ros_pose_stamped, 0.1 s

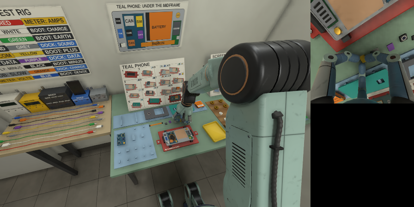R 439 -73 803, -1 4 -100, 87 49 1, 15, tips 0 -15 132, 13 8 133, -14 7 133. Base. Head -14 46. Camera 62 190 1396, 68 -17 -72, -25 -97 0
pose: {position: {x: 0.4389, y: -0.0731, z: 0.8033}, orientation: {x: -0.504, y: -0.863, z: -0.016, w: 0.013}}
gripper: {position: 0.0148}
thumb: {thumb_x: 0.0000, thumb_y: -0.0155, thumb_z: 0.1324}
index: {index_x: 0.0132, index_y: 0.0075, index_z: 0.1332}
middle: {middle_x: -0.0136, middle_y: 0.0075, middle_z: 0.1328}
base: {forward: 0.0000, left: 0.0000, turn_left: 0.000}
head: {pan: -0.248, tilt: 0.798}

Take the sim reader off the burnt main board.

pose: {position: {x: 0.4390, y: -0.0731, z: 0.8003}, orientation: {x: -0.504, y: -0.863, z: -0.016, w: 0.011}}
gripper: {position: 0.0000}
thumb: {thumb_x: 0.0000, thumb_y: -0.0076, thumb_z: 0.1273}
index: {index_x: 0.0012, index_y: 0.0005, index_z: 0.1242}
middle: {middle_x: -0.0016, middle_y: 0.0014, middle_z: 0.1247}
head: {pan: -0.249, tilt: 0.798}
